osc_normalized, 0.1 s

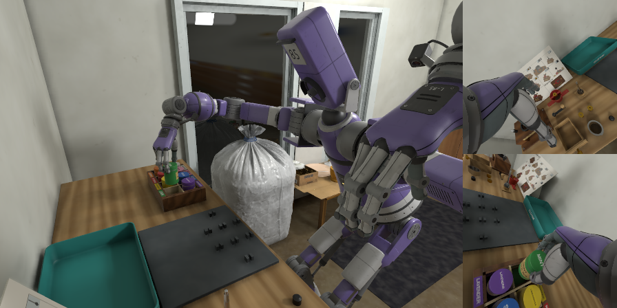R 592 -264 155, 0 -1 -100, 62 78 -1, 43, tips 15 17 124, 24 75 125, 6 75 125, -10 43 56. L 436 442 359, 0 0 -100, -100 0 0, 96, tips 15 12 123, 21 -106 124, 4 -106 125, -13 -107 122. Base. Camera 700 628 528, -34 -87 -36, -93 37 -3

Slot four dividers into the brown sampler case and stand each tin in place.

[0.000, -0.003, -0.012, 0.000, 0.000, 0.000, 0.41, 0.000, 0.000, 0.000, 0.000, 0.000, 0.000, 0.000, 0.000, 0.000, 0.000, 0.000, 0.000, 0.000, 0.000, 0.000, 0.000, 0.000, 0.000, -1.00, 0.000, 0.000, 0.000, 0.000, 0.000, 0.000, 0.000, 0.000, 0.000, 0.000, 0.000, 0.000, 0.000, 0.000, 0.000]
